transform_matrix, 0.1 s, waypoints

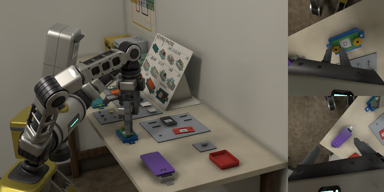R 386 -117 235, 0 0 -100, 0 100 0, 110. L 296 118 41, 0 0 -100, 0 100 0, 23. Base. Camera 812 -1578 873, -24 90 -36, 97 24 -5
right matrix: -1.000 0.001 0.001 0.386 0.001 1.000 0.000 -0.117 -0.001 0.000 -1.000 0.235; gripper: 0.110
left matrix: -1.000 -0.002 0.003 0.296 -0.002 1.000 0.000 0.118 -0.003 0.000 -1.000 0.041; gripper: 0.023
base: 0.000 0.000 0.000

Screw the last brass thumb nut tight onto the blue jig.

left matrix: -0.883 0.468 0.003 0.296 0.468 0.883 -0.001 0.118 -0.003 0.000 -1.000 0.041; gripper: 0.000
